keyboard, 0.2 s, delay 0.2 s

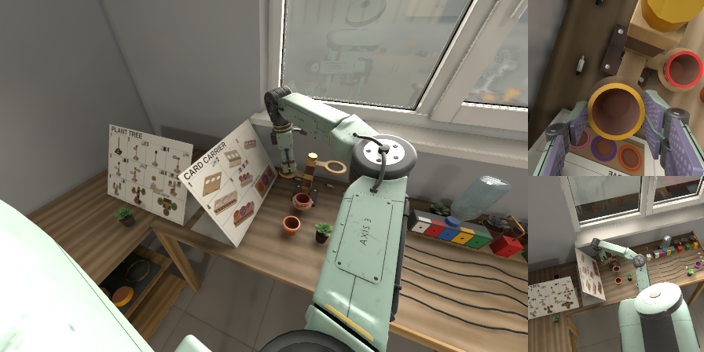R 96 418 589, 21 98 0, -1 0 -100, 57. Base. Camera 573, 0 64 77, 100 0 0

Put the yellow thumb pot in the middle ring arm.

> f4 x8
